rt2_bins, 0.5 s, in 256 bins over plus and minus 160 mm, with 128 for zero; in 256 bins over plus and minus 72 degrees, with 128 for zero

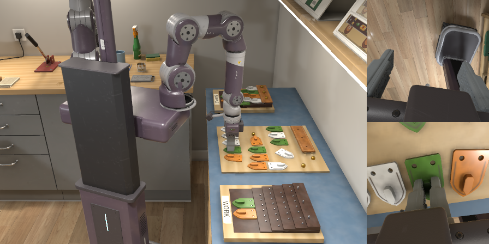R 206 -348 26, -1 1 -100, -93 -37 0, 11. L 365 378 263, 0 0 -100, 0 -100 0, 94. Base. Camera -1066 -698 849, 81 35 -47, 39 -92 -3

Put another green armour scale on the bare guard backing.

0 127 127 153 128 128 128 255 128 128 128 128 128 128 0 128 128 128
